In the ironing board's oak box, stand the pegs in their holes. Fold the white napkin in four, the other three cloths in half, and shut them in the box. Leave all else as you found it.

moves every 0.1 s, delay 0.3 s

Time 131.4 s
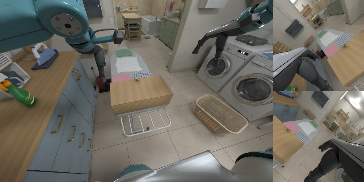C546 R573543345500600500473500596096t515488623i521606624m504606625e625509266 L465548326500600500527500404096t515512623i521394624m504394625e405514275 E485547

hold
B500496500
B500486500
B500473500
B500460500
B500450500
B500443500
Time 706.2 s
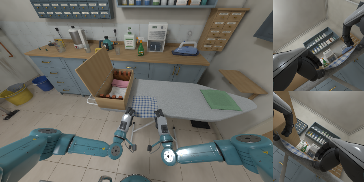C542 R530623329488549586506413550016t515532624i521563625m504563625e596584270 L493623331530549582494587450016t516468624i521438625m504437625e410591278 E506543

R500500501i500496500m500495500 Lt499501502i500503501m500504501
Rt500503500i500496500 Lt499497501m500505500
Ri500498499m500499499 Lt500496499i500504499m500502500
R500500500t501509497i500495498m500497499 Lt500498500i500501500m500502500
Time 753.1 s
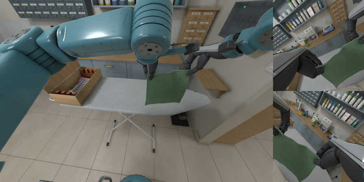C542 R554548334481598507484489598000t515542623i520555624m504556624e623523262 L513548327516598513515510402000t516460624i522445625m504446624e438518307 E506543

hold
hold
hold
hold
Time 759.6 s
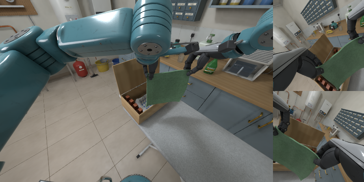C542 R554548334481598507484489598000t515542623i520555624m504556624e623523262 L513548327516598513515510402000t515460624i522445625m504446624e438518307 E506543

hold
hold
hold
hold
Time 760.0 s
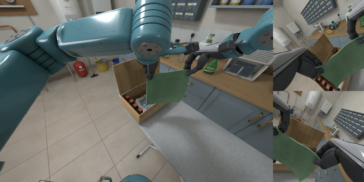C542 R554548334481598507484489598000t515542623i520555624m504556624e623523262 L513548327516598513515510402000t515460624i522445625m504446624e438518307 E506543

hold
hold
hold
hold
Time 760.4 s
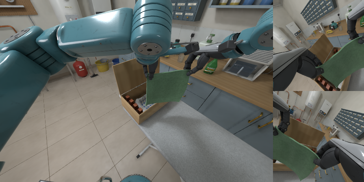C542 R554548334481598507484490598000t515542623i520555624m504556624e623523262 L513548327516598513515510402000t515460624i522445625m504446624e438518307 E506543

hold
hold
R499500503500498500500 L500500501500498500500
R499500508500496500500 L500500502500496500500e503493498
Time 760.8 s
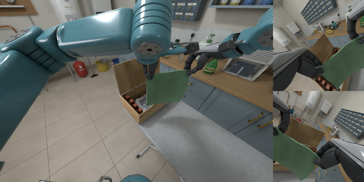C542 R554548334481598507484489598000t515542623i520555624m504556624e623523262 L513548327516598513515510402000t515460624i522445625m504446624e438518307 E506543

R498501515500493500500 L501501504500493500500e505486496
R496501520500491500500 L501501506500491500500e508484495
R496501523500489500500 L500500507500489500500e508482494
R496501524501489500500 L500500508500489500500e510484494
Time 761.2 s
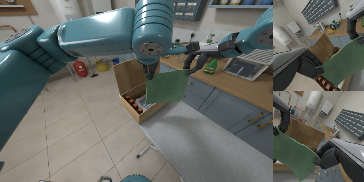C542 R554548335481598507482490598000t515542623i520555624m504556624e622523263 L513548328515598513518510402000t515460624i522445625m504446624e438517307 E506543

R496502524501489500500 L501501508500489500500e511483493
R496503523500489500500 L502503507500489500500e513485493
R496503522500489500500 L502504508500489500500e514486493
R495504522500490500500 L503505508500490500500e514488493
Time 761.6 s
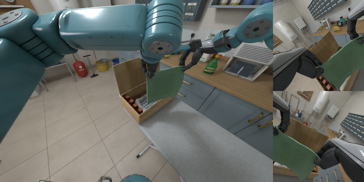C542 R552549346480598504465489593000t515542623i520555624m504556624e617524270 L513549331513598515534510407000t515460624i522445625m504446624e443508304 E506543

R495505521501490500500 L503505507501490500500e515491494
R495507520501490500500 L502506507501490500500e515496496
R496508519500491500500 L502507507500491500500
R497511516500493500500 L502510506500492500500
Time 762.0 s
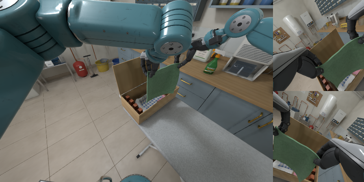C542 R550550354480598501453490588000t515542623i520555624m504556624e612526276 L514550334511598517547510412000t515460624i522445625m504446624e447504302 E506543

R497515512501495500500 L502515505500494500500
R498519508501496500500 L501519503500496500500
R498520506500497500500 L501521502
R498521505500498500500 L500522502500499500500
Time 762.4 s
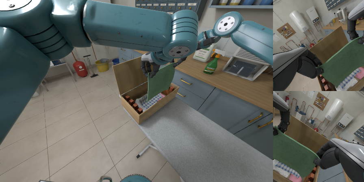C542 R548555362480598498441490580000t516542623i520555624m504556624e604529283 L514555337508598519559511420000t515460623i522445625m504446624e454506301 E506543

R498522503501499500500 L500522502501499501500
R499521502501500501500 L500521501e502515505
R500519501501500501500 L500519500501499501500e501519506
R500518501502500501500e503507499 L499518501502500501500e501521506
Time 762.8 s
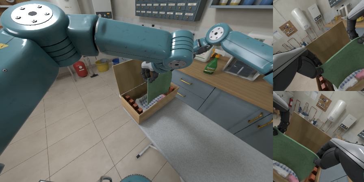C542 R547564365480598497438489578000t516542623i520555624m504556624e602534285 L515564338507598519562511422000t515460623i522445625m504446624e456511303 E506543

R499517502502500501500e502509499 L498516502502500502500e500517505
R498513503502500502500e500508500 L497514503502500502500e499515504
R495513505502500502500 L496513505502500502500
R494510507502500502500 L495510507502500501500
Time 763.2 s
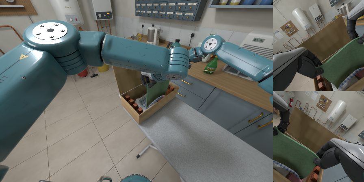C542 R547571365479598499438487577000t516542623i520555624m504556624e603537284 L514571339505598521562513423000t515460623i522445625m504446624e456517305 E506543

R494510507502500502500 L494509507502500501500
R494509507503500502500 L493510507503500502500
R493510508503500502500 L493511508503500503500
R493511509503500502500 L493511509503500502500
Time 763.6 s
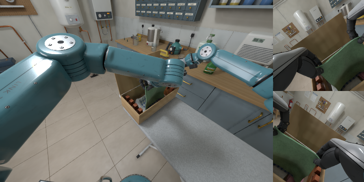C542 R545577368476597502438483577000t516542623i520555624m504556624e602542285 L512576341503597524562517423000t515460623i522445625m504446624e455522306 E506543

R492511510503500502500 L492511510503500502500
R492512510503500503500 L492511510503500502500
R492512510503500503500 L492511510503500502500
R493511509503500502500 L492512509503500502500
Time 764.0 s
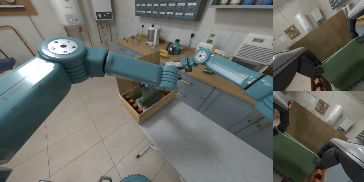C542 R542581372473596506439478576000t516542623i520555624m504556624e599545286 L509581345500596528561522424000t515460623i522445625m504446624e454525307 E506543

R493510509503500502500 L493511509503500502500
R493510509503500502500 L493510509503500502500
R493510509503500502500 L493510509502500502500
R493510509503500502500 L493510509502500503500
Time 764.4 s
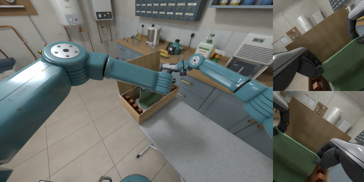C542 R539586376470595510440473575000t516542623i520555624m504556624e595550288 L506586349497595532560528425000t515460623i522445625m504446624e453527308 E506543

R493510508503500502500 L493510508503500503500
R493510508503500502500 L494509508503500502500
R494510508503500502500 L494509508503500502500
R494508508502500502500 L494509508
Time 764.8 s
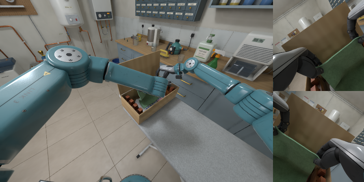C542 R536590379467593513440468574000t516542623i520555624m504556624e591552289 L503590353494593535559532426000t515460623i522445625m504446624e453529308 E506543

R495506506502500502500 L495507506502500501500
R497505504 L497504504
R499502502
hold
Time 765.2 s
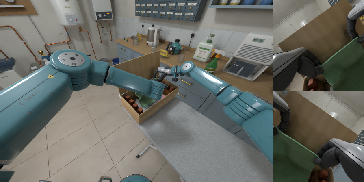C542 R533593383464592517441464572000t516542623i520555624m504556624e586556291 L500593356491592538558536427000t515460623i522445625m504446624e453532308 E506543

hold
hold
hold
hold
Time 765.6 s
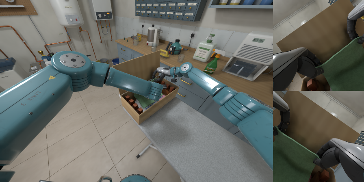C542 R532595384463591518442462572000t516542623i520555624m504556624e584557291 L499594357491591540558537428000t515460623i522445625m504446624e453533308 E506543

R501499499
hold
R500500500
hold
L499500500
hold
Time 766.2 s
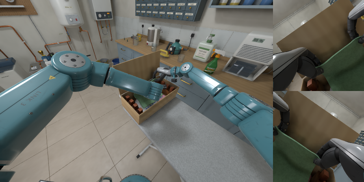C542 R532594384463591518442462572000t516542623i520555624m504556624e585557291 L499594357491591540558537428000t515460623i522445625m504446624e453533308 E506543

R500500499 L500500499
R501501498 L501501499500500501500
R503503497 L503503497501500501500
R504505496501500501500 L504505496
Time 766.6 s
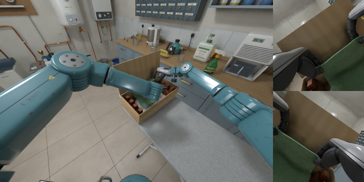C542 R532594384463591518442462572000t516542623i520555624m504556624e585557291 L499594357491591540558537428000t515460623i522445625m504446624e452533308 E506543

R505506495 L505505494501500501500
R505506494501500501500 L505506494501500501500e505511500
R505505494501500501500 L505506494501500501500e503514500
R505507494 L505507494e503512499
